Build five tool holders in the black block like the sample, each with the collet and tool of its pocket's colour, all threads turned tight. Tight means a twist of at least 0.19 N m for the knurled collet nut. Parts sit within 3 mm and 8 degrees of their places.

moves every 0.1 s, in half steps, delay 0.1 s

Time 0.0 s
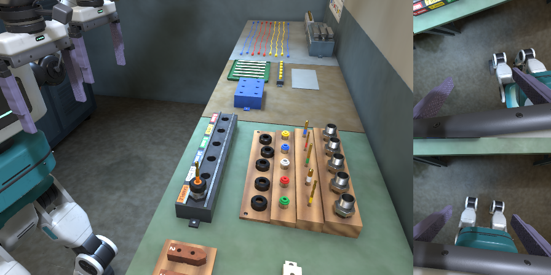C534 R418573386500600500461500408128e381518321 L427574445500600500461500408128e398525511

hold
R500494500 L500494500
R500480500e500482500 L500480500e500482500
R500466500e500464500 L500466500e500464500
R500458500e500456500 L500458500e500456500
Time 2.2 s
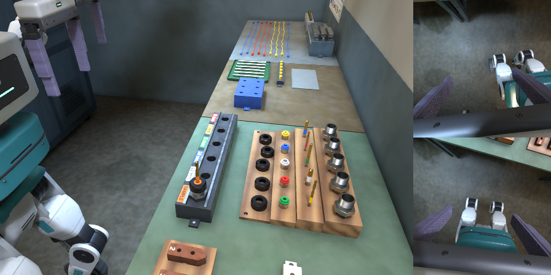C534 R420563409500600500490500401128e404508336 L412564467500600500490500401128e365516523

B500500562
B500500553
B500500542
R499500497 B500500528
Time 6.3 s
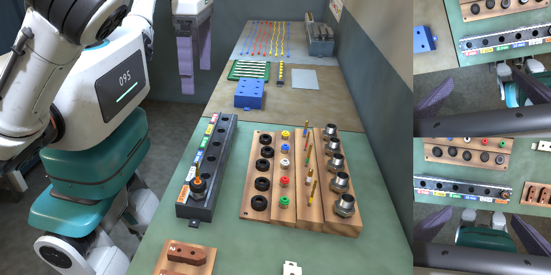C534 R492563404500600500474500403128e465508335 L494564464500600499475499403128e456516526

L525492520487490498500e489524519
L530490523483488496500e490534525
L536492529480486494500e492546530
L541496535477484494500e495554533
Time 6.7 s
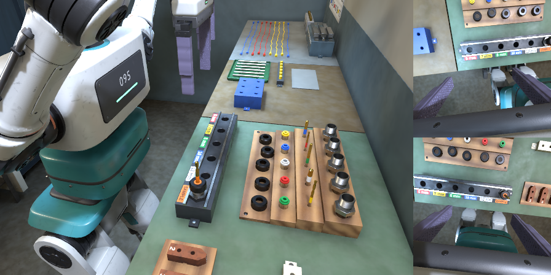C534 R492563404500600500474500403128e465508335 L499562468503599489482489402128e454522531

L546500538475484498500e498560532
L548506540474484499500e504566529
L554514539474484499500e510574528
L558524536474486499500e519576522
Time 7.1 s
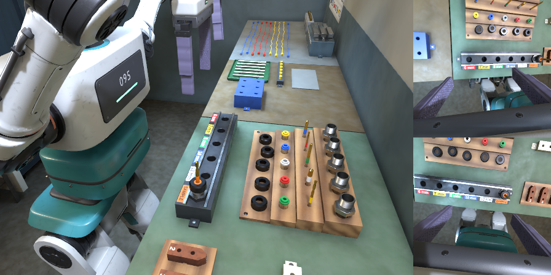C534 R492563404500600500474500403128e465508335 L509562476507595470494471405128e454536538

L560532529474490502500e528578516
L563540518476492503500e540578508
L566548506479494505500e553574500
L568554493483498508500e563570489
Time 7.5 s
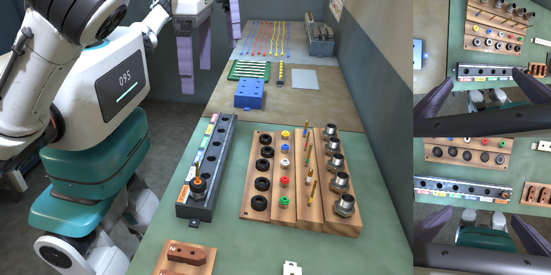C534 R492563404500600500474500403128e465508335 L522568482509587452502452413128e461553542

Re500500500 L569556476487502508500e571562480
L570556460490506508500e578554470
L570552446496510507500e585538460
L564552437503512507500e582526454
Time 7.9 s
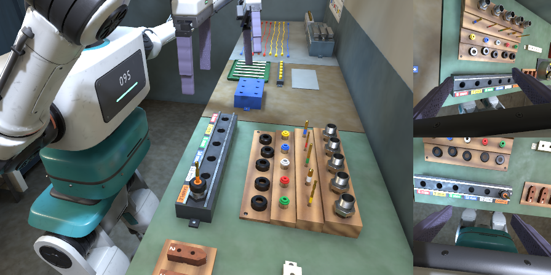C534 R492563404500600500474500403128e465508335 L537580477503581442504442419128e476567537

L559544431509512504500e581506448
L554536428513512502500e581494441
L550528430518514498500e572484440
L546522435522514496500e566470438
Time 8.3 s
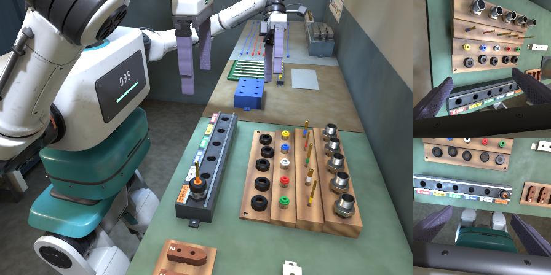C534 R492563404500600500474500403128e465508335 L551591461493585448497448415128e498569522

L545514441526512493500e559464438
L542506449528510490500e547458438
L538500458529508488500e536456442
L536492469528506487500e529454447
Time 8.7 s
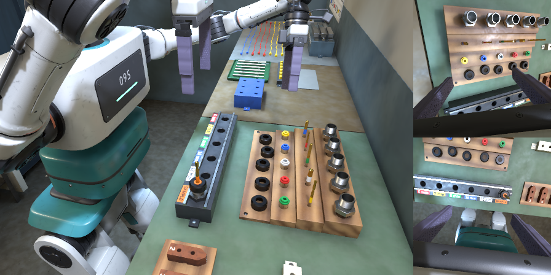C534 R492563404500600500474500403128e465508335 L560593450492593465488464408128e508562511

L533486476526506486500e525454449
L529482481524504485500e517456456
L527482489523502487500e512462460
L523482494519502489500e508466467
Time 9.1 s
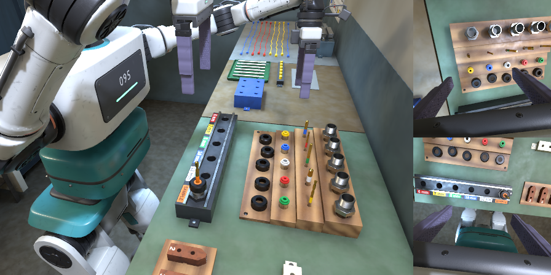C534 R492563404500600500474500403128e465508335 L568590444502599487481487403128e514550497

L519484496516502491500e503470473
L514486497510500492500
L508490498506500494500
hold
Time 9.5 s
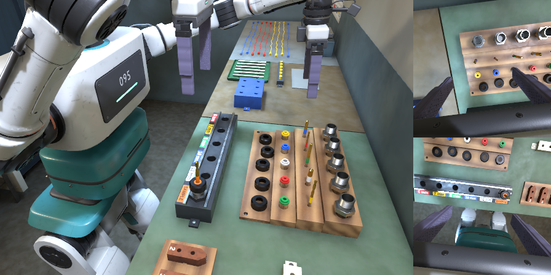C534 R492563404500600500474500403128e465508335 L571587443507600497479498402128e514546493

hold
R499500497 L503504499500500500460
R496500481 L514518497500500500460
R489500459 L532538492500500500460
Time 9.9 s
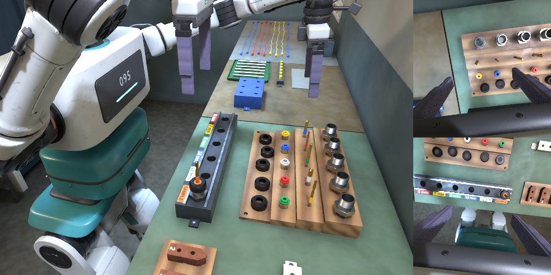C534 R492563404500600500474500403128e465508335 L572587443508600498479500402128e515545492

R484500431 L551560489
R480500412e470508419 L565576486501500498460
R477500402e462512414 L569586484501500498460
R475500401e460518415 L563586485
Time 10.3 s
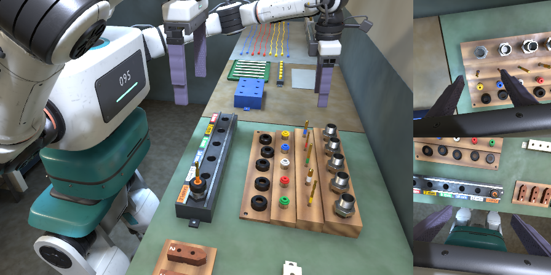C534 R489563391501600501474501403128e461510322 L582599441508600498479500402071e518550485

R477500402e458524419 L546582490
R477500402e455528424 L527574496
R477500402e452532429 L513562499
R477500402e448534434 L504548498
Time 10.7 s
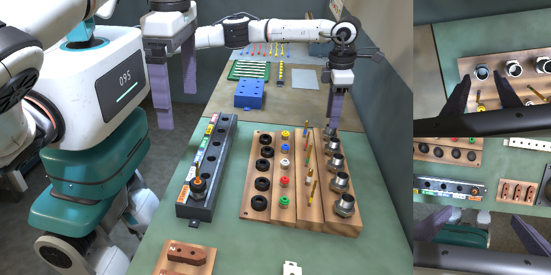C534 R483563366501600501474501403128e448517299 L592618438508600499479500402050e521559475

R475500401e445536439 L501526498
R475500401e444540443
R477500402e439534451 L500500500
R479498406e435528461
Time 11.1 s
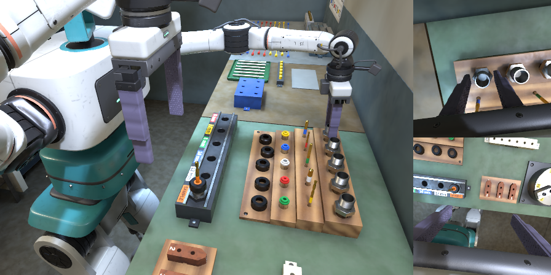C534 R478563348501600501474501403128e438523289 L592623438509600498479500402050e521561476

R481498424e449522473
R487500448e463514483
R493500474
hold
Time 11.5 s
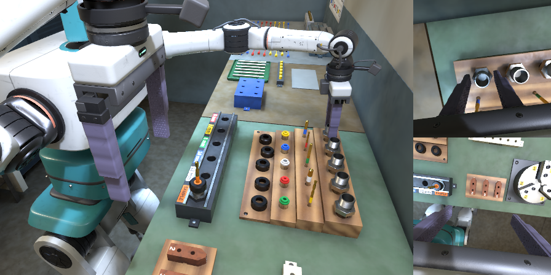C534 R474563330500600501474501403128e426529282 L592623438509600498479500402050e521561476

hold
hold
L500500500500500500473
hold
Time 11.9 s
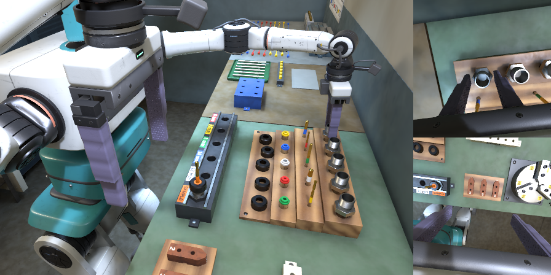C534 R474563330500600500474500403128e426529282 L592623438509600498479500402050e521561476

hold
hold
hold
hold
L499496502
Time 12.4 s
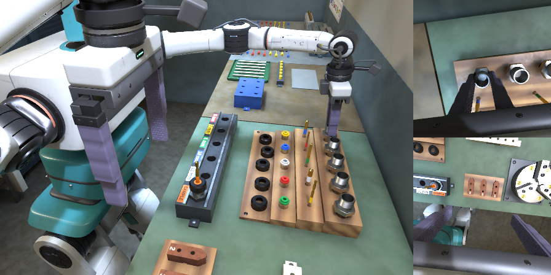C534 R474563330500600500474500403128e426529282 L592623438509600498479500402031e521561476

L499476502
L500448500
R498500499 L494414501
L483394503
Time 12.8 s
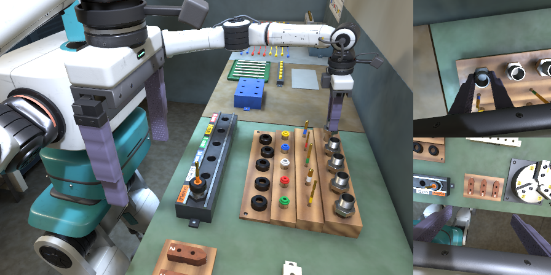C534 R474563330500600500474500403128e426529282 L592616438508600498479500402031e521558476

L462398510
L440418517
L419452530
L406482540
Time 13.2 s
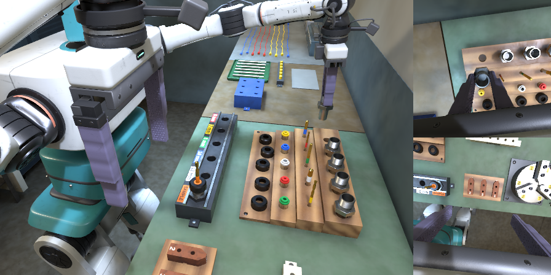C534 R474563330500600500474500403128e426529282 L583597441510600499479501402031e518549483

L398502544
L397512546
L397520546
L398522547e444514583
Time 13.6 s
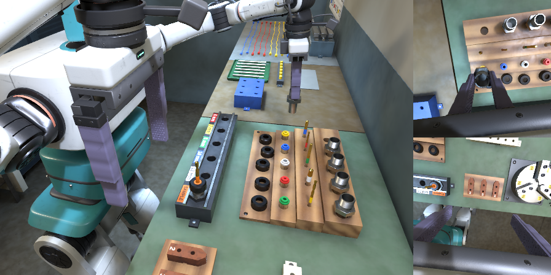C534 R474563330500600500474500403128e426529282 L561598451510599499479501402031e510551505

L398522547e438510578
L398520547
L397522546
L398522547
